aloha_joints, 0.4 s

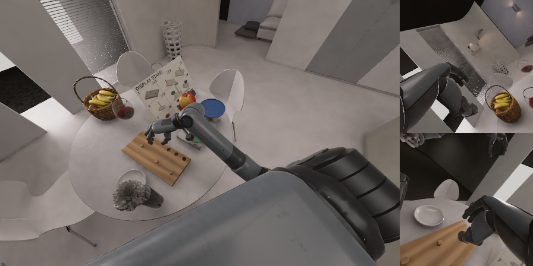R joints 6 15 -23 120 53 -71 -28, 470 15 939, 4 37 -93, 38 85 36, 33, tips 17 23 124, 26 73 125, 6 73 125, -15 72 121. L joints 19 43 17 122 46 -67 5, 613 362 1238, 61 -9 -79, -77 19 -61, 60, tips 17 -9 124, 27 -85 125, 6 -85 125, -16 -85 121. Torso joints 705. Base. Head -24 55. Camera 116 -29 1449, 52 -23 -82, -41 -91 0
[0.332, 0.743, 0.300, 2.125, 0.807, -1.175, 0.085, 0.62, 0.017, -0.009, 0.124, 0.027, -0.085, 0.125, 0.006, -0.085, 0.125, -0.016, -0.085, 0.121, 0.110, 0.256, -0.407, 2.102, 0.920, -1.237, -0.488, 0.34, 0.017, 0.023, 0.124, 0.026, 0.073, 0.125, 0.006, 0.073, 0.125, -0.015, 0.072, 0.121, 0.705, 0.000, 0.000, 0.000, -0.424, 0.967]

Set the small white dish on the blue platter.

[0.331, 0.742, 0.299, 2.125, 0.806, -1.173, 0.085, 0.63, 0.017, -0.009, 0.124, 0.027, -0.085, 0.125, 0.006, -0.085, 0.125, -0.017, -0.086, 0.121, -0.099, 0.213, -0.525, 2.043, 1.037, -0.957, -0.903, 0.25, 0.017, 0.029, 0.123, 0.026, 0.065, 0.124, 0.006, 0.068, 0.125, -0.015, 0.067, 0.121, 0.705, 0.000, 0.000, 0.000, -0.423, 0.967]
